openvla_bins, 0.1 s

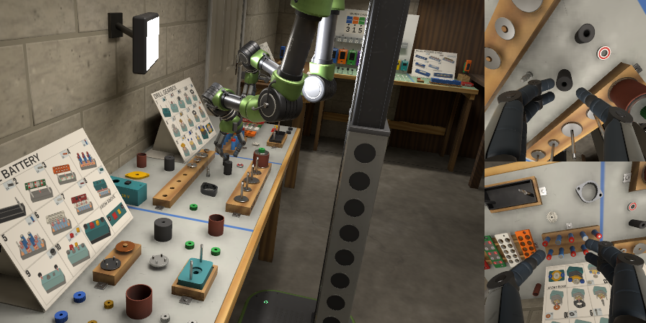R 31 -258 1884, -8 93 36, -29 32 -90, 60, tips 0 -39 145, 12 38 147, -12 38 147. L -49 -30 1626, -7 93 36, 91 -8 40, 32, tips 0 25 146, 12 -24 146, -12 -23 147. Base. Camera 648, 8 -93 -36

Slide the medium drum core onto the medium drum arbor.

128 128 128 128 128 128 122 128 128 128 128 128 128 128 128 128 127 134 131 128 128 128 46 128 127 128 128 129 128 128 129 129 128 128 128
